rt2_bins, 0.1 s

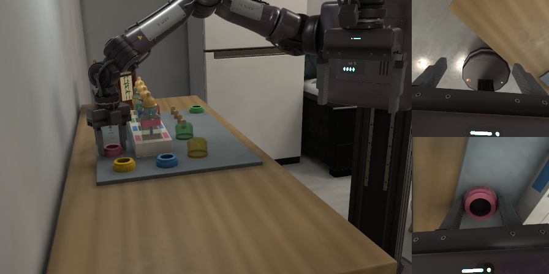R 540 -547 29, 0 0 -100, -98 22 0, 56. L 501 104 230, 0 0 -100, 0 -100 0, 110. Base. Camera 1180 332 384, -73 -61 -30, -63 77 -3

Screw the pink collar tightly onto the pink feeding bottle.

0 128 128 137 128 128 128 140 128 128 128 128 128 128 0 128 128 128
